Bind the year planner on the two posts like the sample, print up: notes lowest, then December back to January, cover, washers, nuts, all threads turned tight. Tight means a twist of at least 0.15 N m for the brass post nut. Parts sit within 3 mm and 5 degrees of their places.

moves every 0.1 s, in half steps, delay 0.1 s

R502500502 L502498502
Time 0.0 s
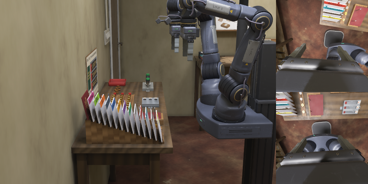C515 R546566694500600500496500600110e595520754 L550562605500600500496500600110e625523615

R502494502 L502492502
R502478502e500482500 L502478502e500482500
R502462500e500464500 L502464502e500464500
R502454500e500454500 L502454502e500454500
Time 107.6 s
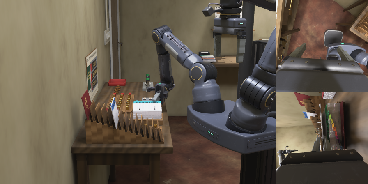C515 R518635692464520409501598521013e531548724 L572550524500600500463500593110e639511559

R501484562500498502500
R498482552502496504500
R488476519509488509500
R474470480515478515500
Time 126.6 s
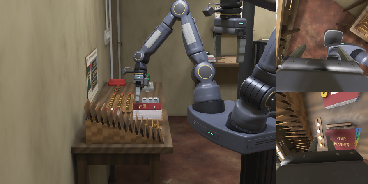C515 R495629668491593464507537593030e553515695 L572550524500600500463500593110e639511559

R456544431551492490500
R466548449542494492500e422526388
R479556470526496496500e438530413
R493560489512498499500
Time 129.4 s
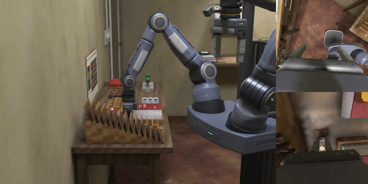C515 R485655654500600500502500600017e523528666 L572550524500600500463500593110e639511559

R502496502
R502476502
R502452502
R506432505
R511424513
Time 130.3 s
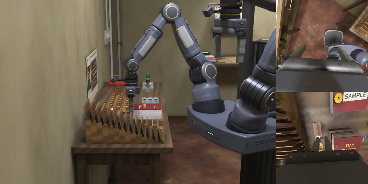C515 R490634660500600500502500600017e540517676 L572550524500600500463500593110e639511559

R541472555
R536488545
R520496526
hold
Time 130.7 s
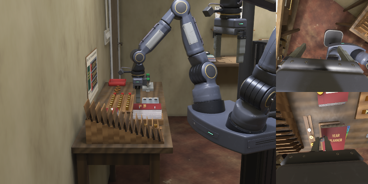C515 R498628672500600500502500600017e551513685 L572550524500600500463500593110e639511559

hold
hold
R502516502
R502532502
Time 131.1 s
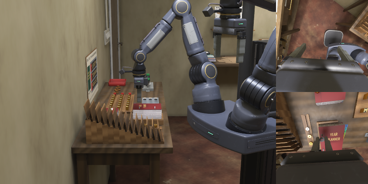C515 R499628673500600500502500600017e552513686 L572550524500600500463500593110e639511559

R502534500
R502522500
R502514502
R502508500
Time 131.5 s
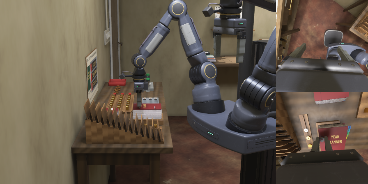C515 R499634673500600500502500600017e547514683 L572550524500600500463500593110e639511559

R502506500
R502506500
R502506502
R500506502
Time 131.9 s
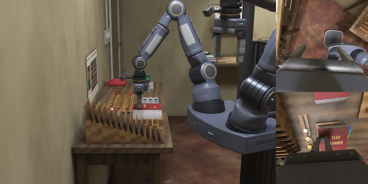C515 R499636673500600500502500600017e545515683 L572550524500600500463500593110e639511559

R500504500
hold
hold
hold
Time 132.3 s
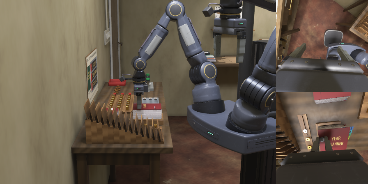C515 R499637673500600500502500600017e544515682 L572550524500600500463500593110e639511559

R502498502500500500511
hold
hold
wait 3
R502490498
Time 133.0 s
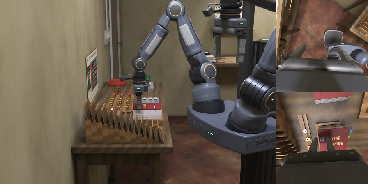C515 R499637673500600500502500600028e544515682 L572550524500600500463500593110e639511559

R501472494
R498468478
R492480455
R488502435
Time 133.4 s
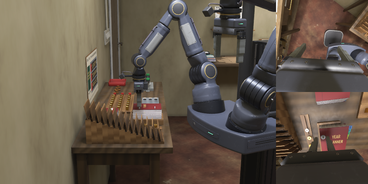C515 R498633671500600500503500600028e547514683 L572550524500600500463500593110e639511559

R485522423
R486538433500500500503
R492548455
R496552478
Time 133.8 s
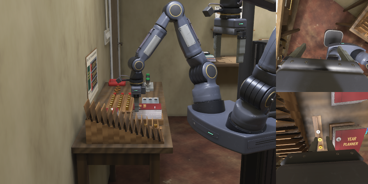C515 R495637656500600500502500600028e540516674 L572550524500600500463500593110e639511559

R499554492
R502544500
R502520502
hold
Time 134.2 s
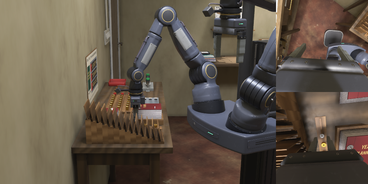C515 R495648653500600500502500600031e531522668 L572550524500600500463500593110e639511559

hold
R502508502
R502520502
R502522500
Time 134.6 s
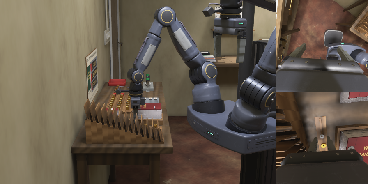C515 R495649653500600500502500600031e530522668 L572550524500600500463500593110e639511559

R502518500
R502516500
R502514502
R500508502
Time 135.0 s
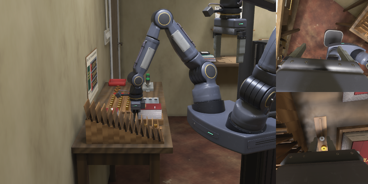C515 R495654653500600500502500600031e527525666 L572550524500600500463500593110e639511559

hold
hold
R502498500500500500494
hold
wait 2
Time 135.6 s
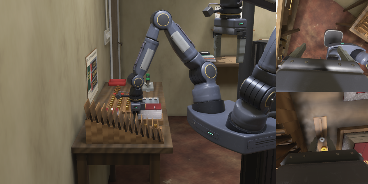C515 R495655653500600500502500600031e526525666 L572550524500600500463500593110e639511559

R502500502500500502494
hold
R502498502500500500494
hold
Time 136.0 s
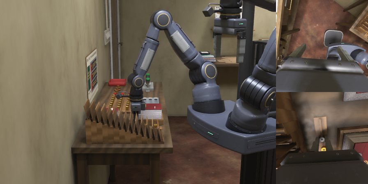C515 R495655653499600500502500600020e526525666 L572550524500600500463500593110e639511559

R500496500500500500494
R500478500
R502454502500500500494
R506434505
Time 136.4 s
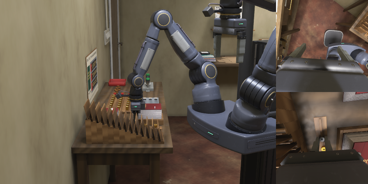C515 R495653653500600500502500600017e527524666 L572550524500600500463500593110e639511559

R515428511
R532434523
R547442538
R560448549
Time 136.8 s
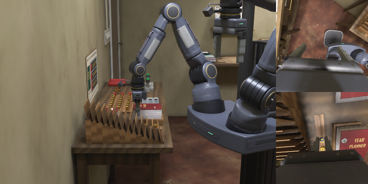C515 R498639655500600500502500600017e540516673 L572550524500600500463500593110e639511559

R567454553
R564464549
R556476543
R547488538
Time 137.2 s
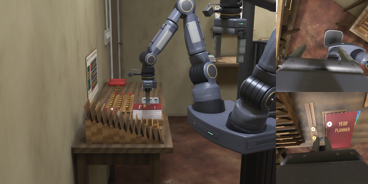C515 R511629666499600500502500600017e558511688 L572550524500600500463500593110e639511559

R539498531
R522502518
hold
hold
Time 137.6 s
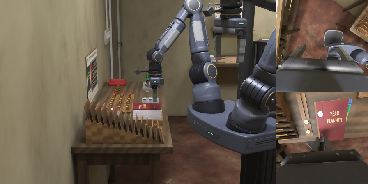C515 R519628672500600500502500600017e567512695 L572550524500600500463500593110e639511559

hold
hold
R502516500
R502532500
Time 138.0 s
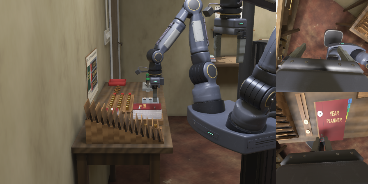C515 R519628672500600500502500600017e567512695 L572550524500600500463500593110e639511559

R500532502
R500522502
R502514500
R502508500
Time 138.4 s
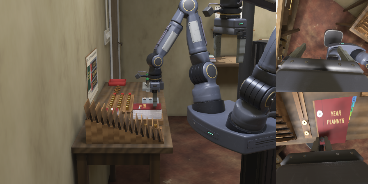C515 R519634672500600500502500600017e560511690 L572550524500600500463500593110e639511559

R502506500
R502508502
R502508502
R500506500
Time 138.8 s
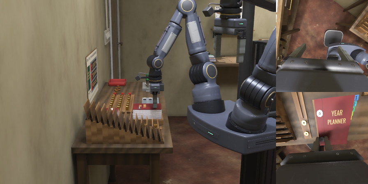C515 R519636672500600500502500600017e558512689 L572550524500600500463500593110e639511559

hold
hold
hold
R502500502500500500511
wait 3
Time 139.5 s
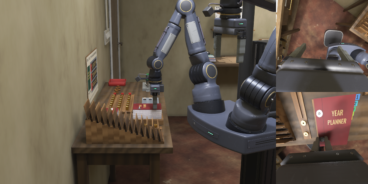C515 R519637672500600500502500600017e557512688 L572550524500600500463500593110e639511559

hold
hold
R500488496
R495468492
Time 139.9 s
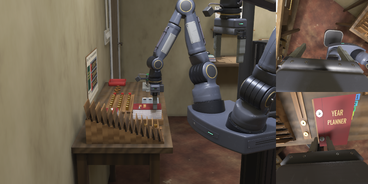C515 R519637672500600500502500600028e557512688 L572550524500600500463500593110e639511559

R484458477
R470468456
R459494441
R454524434
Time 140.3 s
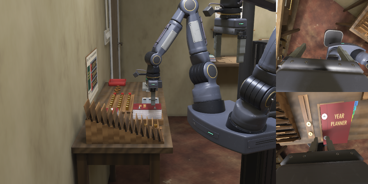C515 R515630667500600500502500600028e560511689 L573550524500600500463500593110e639511559

R459548441498500500506
R468558457
R482562477
R493564491
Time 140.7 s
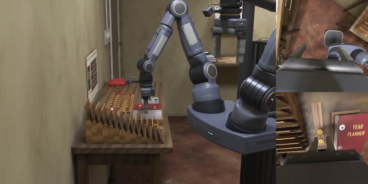C515 R506639655500600500502500600028e544514675 L572550524500600500463500593110e639511559

R502548500
R504522502
hold
hold
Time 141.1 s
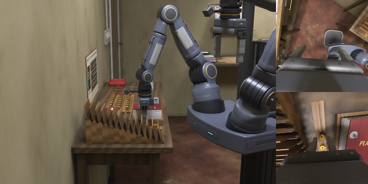C515 R506649654500600500502500600034e535519669 L572550524500600500463500593110e639511559

hold
hold
hold
hold
R502508502
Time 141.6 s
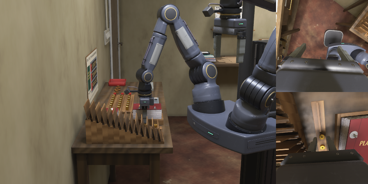C515 R506649654500600500502500600034e535519669 L572550524500600500463500593110e639511559

R502518502
R500522500
R500520500
R502516502
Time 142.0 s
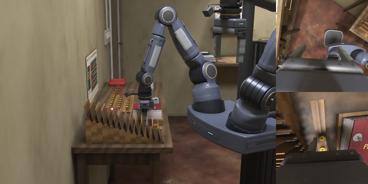C515 R505653654500600500502500600034e532521668 L572550524500600500463500593110e639511559

R502514502500500500466
R502508500
hold
hold
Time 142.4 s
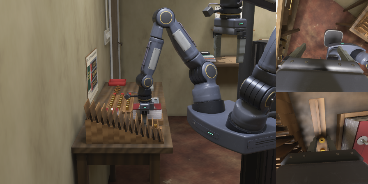C515 R505655654500600500502500600034e529523666 L572550524500600500463500593110e639511559

R502500502
hold
R502496502500498500500
R502482502500488500500
R502466502500470502500
